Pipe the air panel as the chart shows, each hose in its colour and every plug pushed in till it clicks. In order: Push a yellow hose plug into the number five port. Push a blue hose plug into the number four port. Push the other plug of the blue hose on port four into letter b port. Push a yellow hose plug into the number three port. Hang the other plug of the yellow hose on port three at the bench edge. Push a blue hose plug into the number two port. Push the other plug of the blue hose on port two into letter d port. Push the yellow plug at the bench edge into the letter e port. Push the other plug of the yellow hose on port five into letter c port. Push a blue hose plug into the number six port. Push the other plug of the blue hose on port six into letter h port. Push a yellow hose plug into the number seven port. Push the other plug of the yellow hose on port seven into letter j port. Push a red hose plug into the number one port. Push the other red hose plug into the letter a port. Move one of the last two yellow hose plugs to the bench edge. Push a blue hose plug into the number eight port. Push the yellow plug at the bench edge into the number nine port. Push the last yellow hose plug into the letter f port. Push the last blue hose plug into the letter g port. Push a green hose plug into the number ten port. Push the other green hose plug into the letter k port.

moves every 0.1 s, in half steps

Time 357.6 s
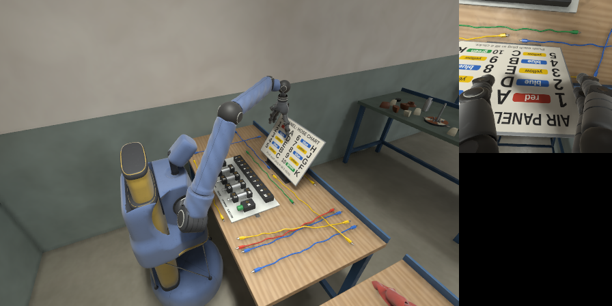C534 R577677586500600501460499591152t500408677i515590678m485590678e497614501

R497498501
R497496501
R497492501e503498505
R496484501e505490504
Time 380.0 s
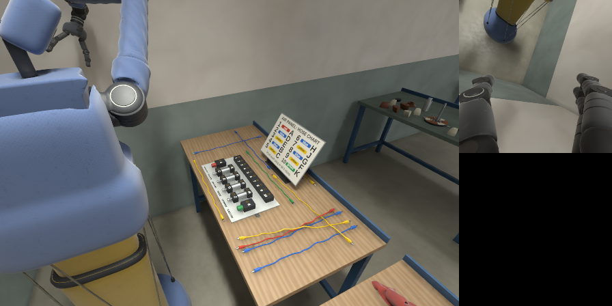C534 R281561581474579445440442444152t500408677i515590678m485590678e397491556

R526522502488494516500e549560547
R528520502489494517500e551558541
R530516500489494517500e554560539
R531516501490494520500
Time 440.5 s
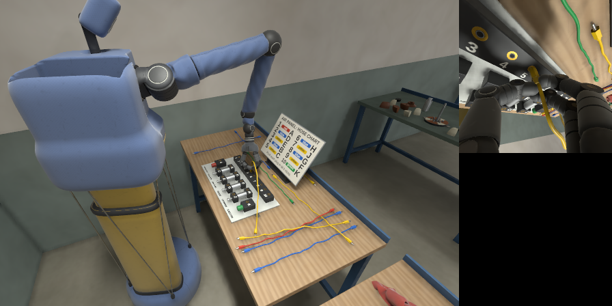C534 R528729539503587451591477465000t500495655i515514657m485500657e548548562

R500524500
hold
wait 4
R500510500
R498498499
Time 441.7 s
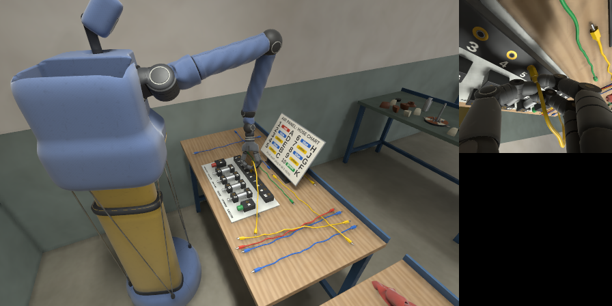C534 R529728539502587450591478465000t500494658i515512659m485500658e547547563

R497504497t500519485
R497510497
R497510497
hold
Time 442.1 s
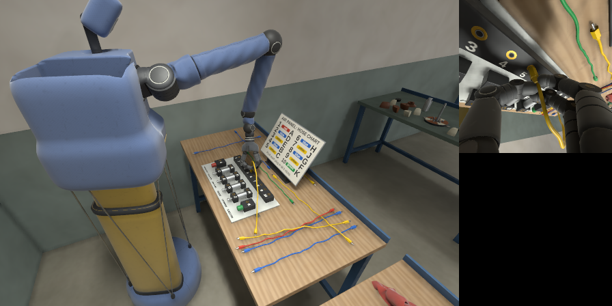C534 R529728539503587450591477465000t500494657i515512658m485500658e547547563

Rt500519486
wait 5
Rt500516488i500484492m500490492
Rt500502495i500495497m500503498
Rt500486500i500508501m500519502
Rt500480502i500513502
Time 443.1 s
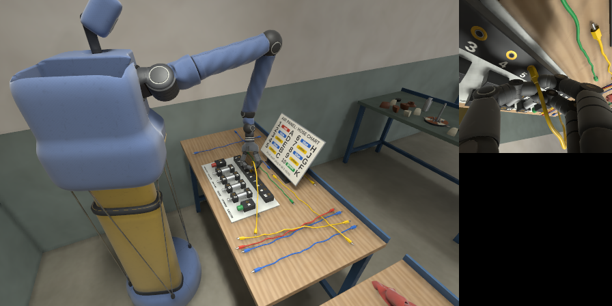C534 R529729539502587450591477465000t500491655i515513657m485505656e547548562

Rt500479504i500514503m500518503
Rt500485503i500508502m500511502
Rt500496501m500507501
Rt500502499i500500501
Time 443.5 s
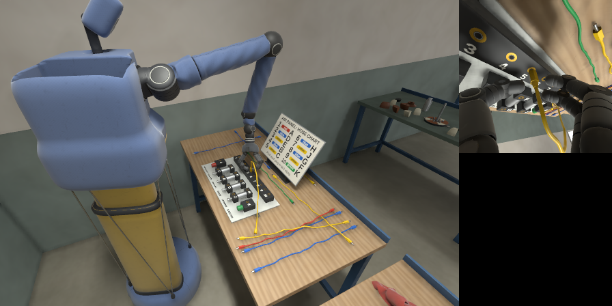C534 R529730539502587450591478465032t500470659i515526660m485523660e548549562

Rt500504499i500499500
Rt500502500
hold
hold
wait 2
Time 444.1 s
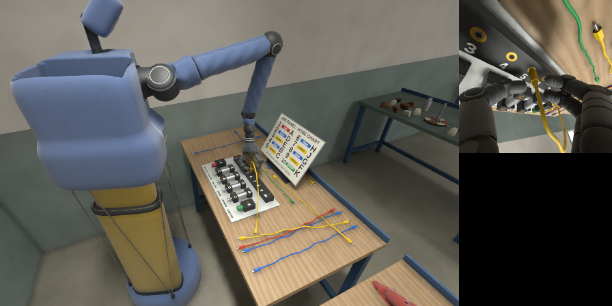C534 R529730539502587450591478465029t500473659i515525660m485525660e548549562

R500490504
R506478516
R512456527
R516434536
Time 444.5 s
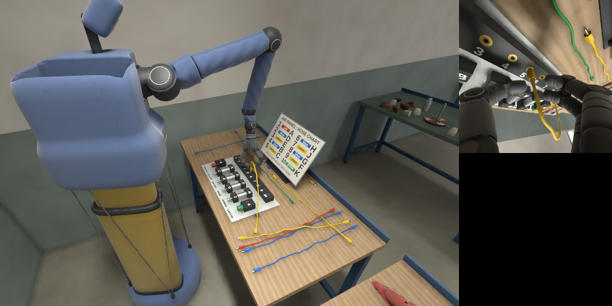C534 R531724543502587450591478465029t500473659i515525660m485525660e546544563

R513420533503500499500e464418521
R510420522509500500500e462408511
R507422514513500501500e468406487
R507424510517500501500e474408466
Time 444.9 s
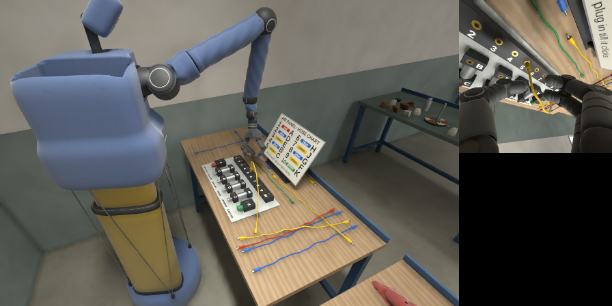C534 R533708548502590456591481464029t500473659i515525660m485525660e538524564

R503428503520500500500
R500432500522500501500
R500434500523500502500
R501432498526500501500
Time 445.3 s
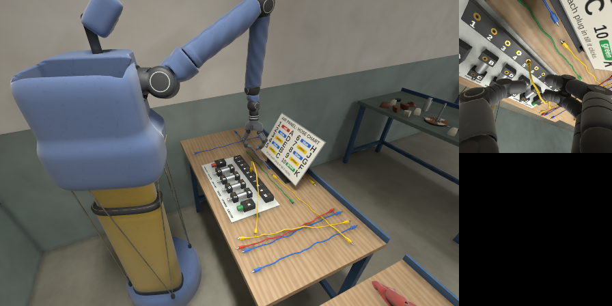C534 R534694549501596471591487461029t500473659i515525660m485525660e533505553

R500424496529500500500
R496418494530500501500
R496416494530500503500e459416408
R494416493527502504500e457424412
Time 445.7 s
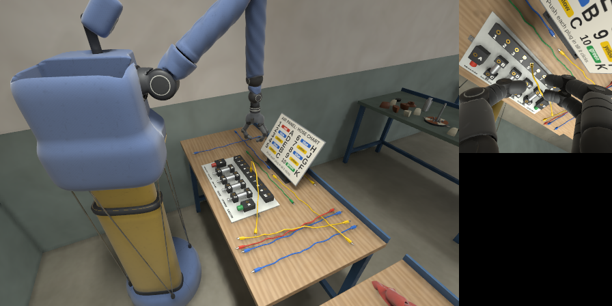C534 R534677549501600492591496460029t500473659i515525660m485525660e524485535

R496422494522502501500e457436422
R498438495513500501500e465454448
R497460497
R498480499
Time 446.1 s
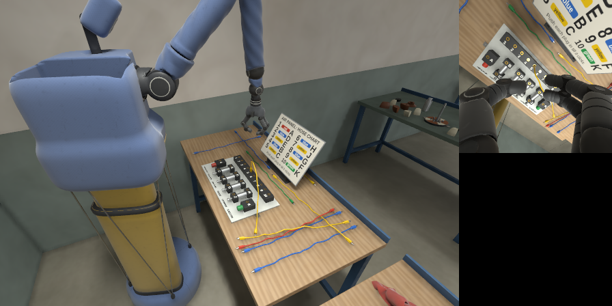C534 R533666548500600500591500459029t500473659i515525660m485525660e515474524

R500494500500500500500
hold
hold
R497514497498500499500m500499500
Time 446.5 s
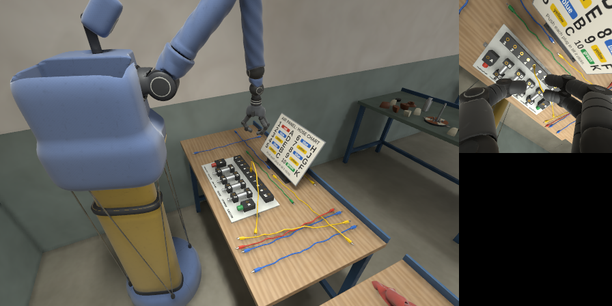C534 R534666549500600500591500459029t500473659i515525660m485525660e515473523

R497532497494500499500t500504498i500496498m500496498
R497552501483500499500t500503500i500498500m500498500
R498566504474500499500t500505498i500496498m500496498
R496574505463500498500t500500501i500500501m500500501e565598583
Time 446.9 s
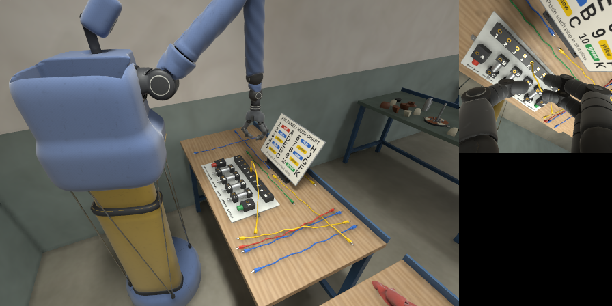C534 R533676549500599489591495459023t500477658i515522659m485522659e522483535

R496574505459500498500t500503499i500497499m500497499e581620558
R495570502460500497500t500498501i500501501m500501501e588636539
R495564496464500497500e585640526
R494562495468500498500t500498501e580646517
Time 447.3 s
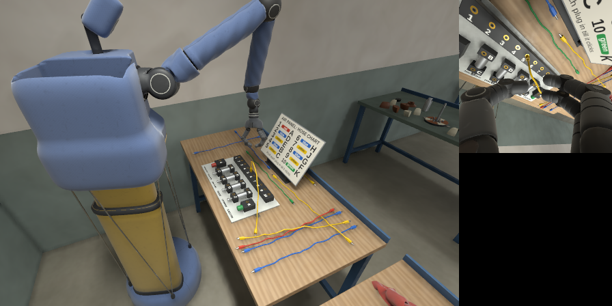C534 R533693549501592460591483462023t500476658i515522660m485522660e538507543

R494566495472500498500e575654510
R490586489481498498500e565654506
R489602482
R488596474
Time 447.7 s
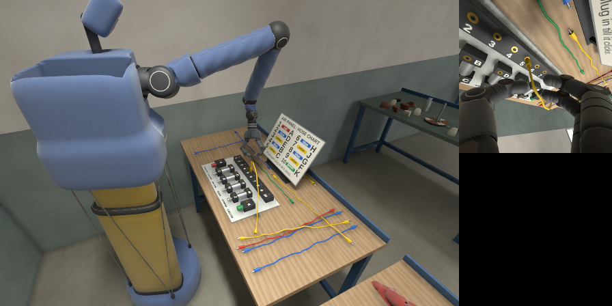C534 R532709547501587450591479465024t500476659i515522660m485522660e551536544

R488578474
R488554479501500498500
R491534482
R493516490
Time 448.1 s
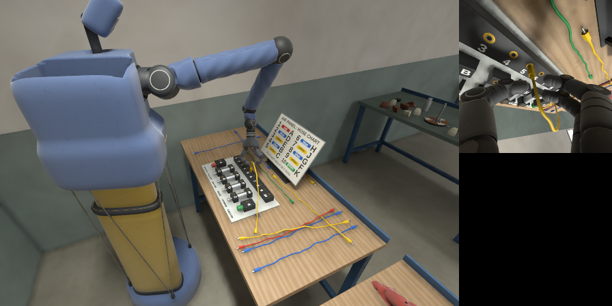C534 R530723542501586450591478465024t500476659i515522660m485522660e556552541

hold
hold
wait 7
Rt500503499i500499499m500499499
Rt500510496i500493497m500493497
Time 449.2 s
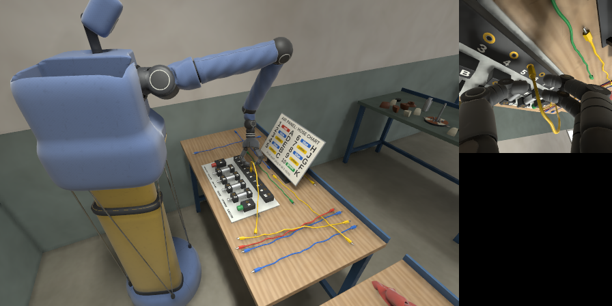C534 R530723542501587450591478465023t500477658i515522660m485522660e556552541

Rt500503499i500498499m500498499
Rt500508496i500493497m500493497
Rt500498502i500500502m500500502
Rt500503500i500497500m500497500
Rt500496503i500502502m500502502
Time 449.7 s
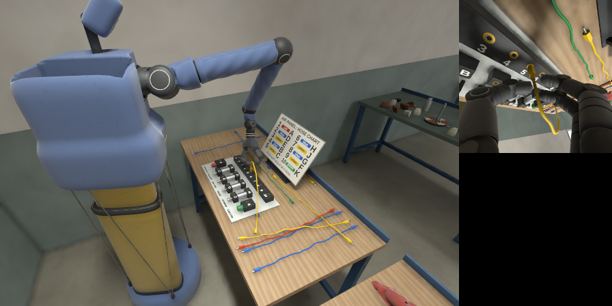C534 R530723542501587450591478465011t500483657i515517659m485517659e556552541

hold
R497502497
R495510491i500501501m500501501
R493518486
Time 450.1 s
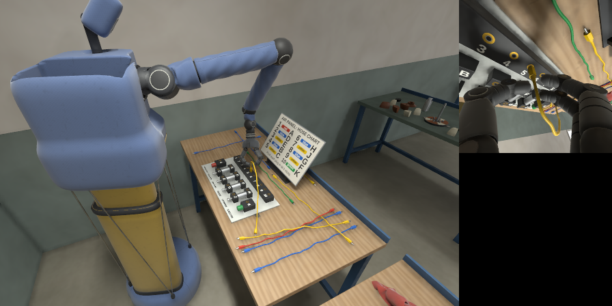C534 R530724542502587450591478465015t500481658i515518660m485518660e556554540

R492520483
R492516488
hold
hold
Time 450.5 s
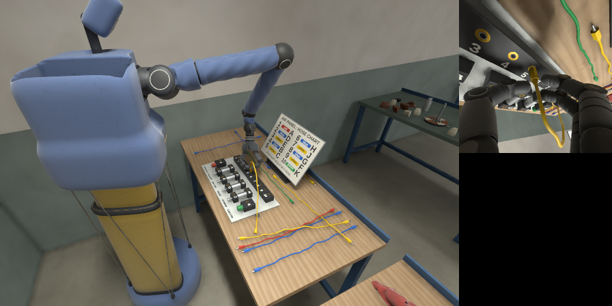C534 R529728540501587450591478465016t500480659i515518660m485518660e557558539

hold
hold
Rt500505500i500495500m500495500
hold
Rt500505500i500495500m500495500
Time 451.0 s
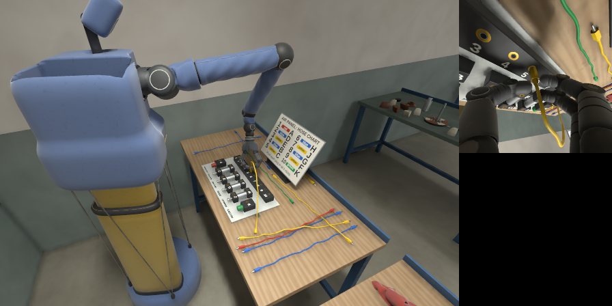C534 R529728540501587450591478465011t500483659i515516660m485516660e557558539

Rt500504500i500495500m500495500
Rt500498500i500499500m500495500
R497498497m500495500
Rt500504497i500496498m500498498
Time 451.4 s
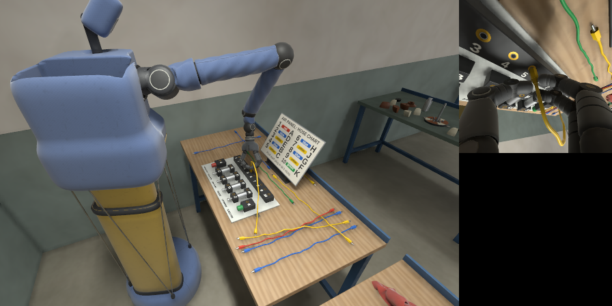C534 R529728540502587450591478465005t500484659i515513660m485510660e557558539

Ri500496498m500498498
Rt500504499i500497499m500500499
Ri500496499
Rt500504498i500495498m500499500
Rt500505497
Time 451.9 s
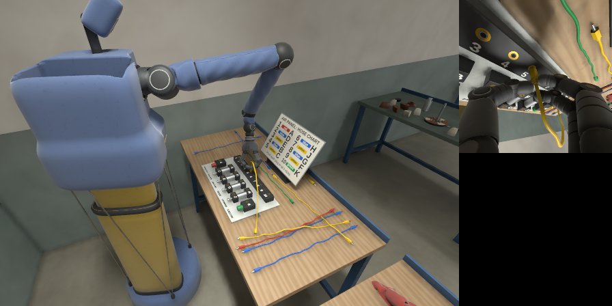C534 R529728540502587450591478465003t500486659i515513660m485508659e557558539

Ri500494498m500498499
Rt500506497
Ri500494498m500498499
Rt500506496
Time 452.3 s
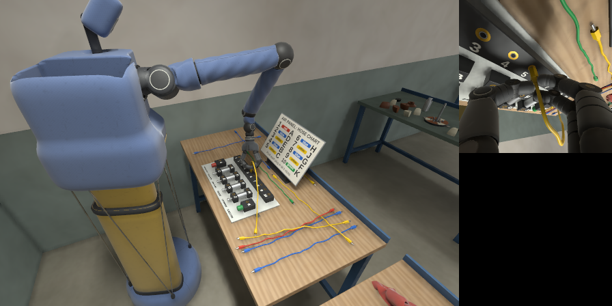C534 R529727540502587450591478465000t500487658i515512659m485506658e557557539

R499502497i500494498
R499506497t500506496i500493498m500499499
R497512497t500507496m500498499
R497516497
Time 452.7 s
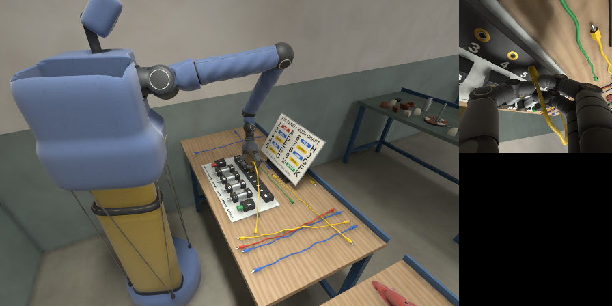C534 R529728539502587450591478465000t500488658i515513658m485505657e557558539

R497522497t500508496i500491498m500498499
R498526495
R498526495
Rt500506498i500488498m500498499
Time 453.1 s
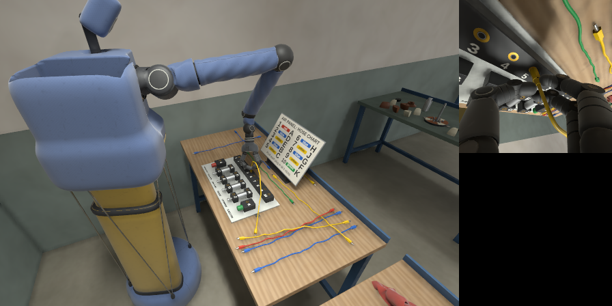C534 R528729539502587451591478464000t500491655i515515658m485504656e558560538

R502522496
hold
Rt500506498i500486497m500497499
hold
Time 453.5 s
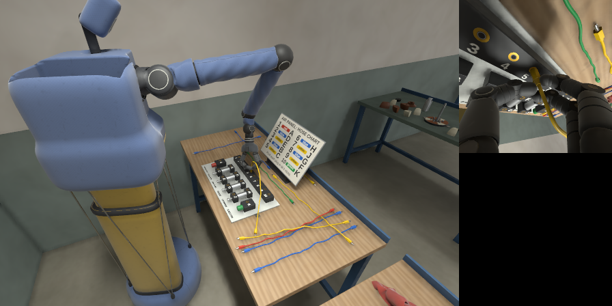C534 R528730539502587451591478464000t500491654i515515658m485503656e558560538

Rt500507498m500497499
hold
Rt500508498i500485497m500497499
hold
Rt500509497i500484496m500496498
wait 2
R499506502t500510496i500483496m500495498
R496496505
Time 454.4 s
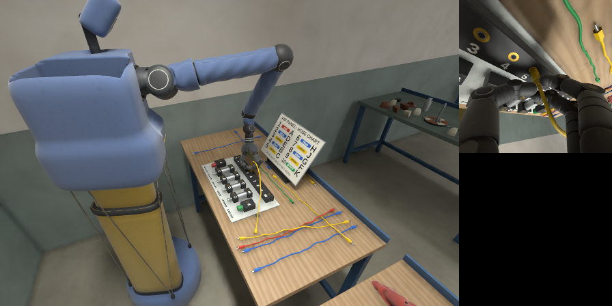C534 R528729539502587451591478464000t500491655i515515658m485502656e558559538

R494502504t500511494i500483494m500495497
R495512502t500513492i500482493m500494496
R496520500
R496524498t500513492i500481492m500493495
